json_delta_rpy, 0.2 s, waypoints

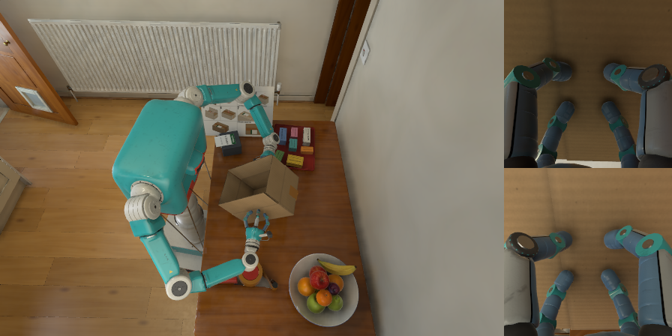R 424 -109 921, 0 100 0, -6 0 -100, 43, tips 0 -28 123, 29 0 123, 0 28 123, -30 0 123. L 424 113 921, 0 -100 0, -9 0 -100, 44, tips 0 28 123, 29 0 123, 0 -29 123, -29 0 123. Base. Camera 482 -664 2129, -9 55 -83, 98 17 1

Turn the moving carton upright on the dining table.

{"right": {"position": {"x": 0.1, "y": 4.0, "z": -6.1}, "rotation": {"roll": 0.3, "pitch": 10.1, "yaw": 0.0}, "thumb": {"thumb_x": 0.0, "thumb_y": 0.0, "thumb_z": 0.1}, "index": {"index_x": -0.6, "index_y": 0.0, "index_z": 0.2}, "middle": {"middle_x": 0.0, "middle_y": 0.3, "middle_z": 0.5}, "ring": {"ring_x": -1.0, "ring_y": 0.0, "ring_z": 0.7}}, "left": {"position": {"x": -0.3, "y": -4.9, "z": -4.5}, "rotation": {"roll": -0.8, "pitch": 9.7, "yaw": -0.6}, "grip": 0.34, "thumb": {"thumb_x": 0.0, "thumb_y": 0.3, "thumb_z": -0.4}, "index": {"index_x": -0.6, "index_y": 0.0, "index_z": 0.2}, "middle": {"middle_x": 0.0, "middle_y": -0.8, "middle_z": 0.7}, "ring": {"ring_x": 0.5, "ring_y": 0.0, "ring_z": 0.6}}}
